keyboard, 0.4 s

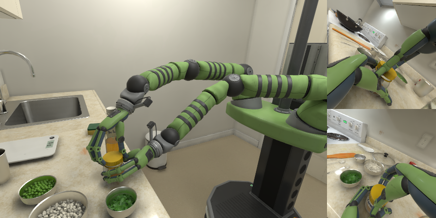R -149 338 484, 3 97 -25, -73 -15 -66, 67, tips 17 -3 145, 23 79 144, 5 79 144. L -170 387 494, -94 30 -16, -13 13 98, 63, tips 16 -3 147, 24 -81 145, 7 -82 145. Camera 408, 1 34 94, 100 -2 0

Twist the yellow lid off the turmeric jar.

R> z14 thumb -1 -6 -2 index 0 8 0 middle 0 8 0 L> x15
